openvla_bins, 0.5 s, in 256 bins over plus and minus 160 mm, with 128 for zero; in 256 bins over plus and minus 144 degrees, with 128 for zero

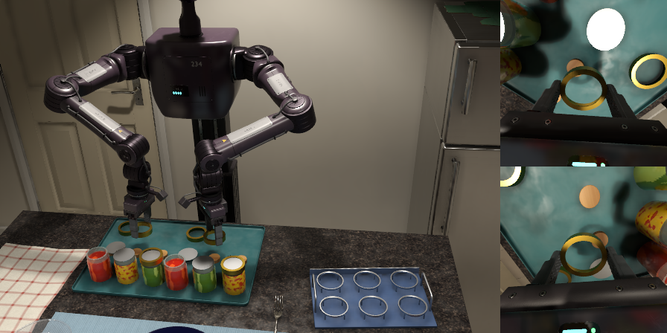R -346 194 1742, -3 88 47, -35 43 -83, 69. L -111 213 1697, 5 90 44, -41 -38 83, 69. Base. Camera 1101, -4 -87 -49

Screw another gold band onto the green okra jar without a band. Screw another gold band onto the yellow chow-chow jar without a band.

115 141 37 129 99 117 139 112 138 37 123 90 111 139 128 128 128
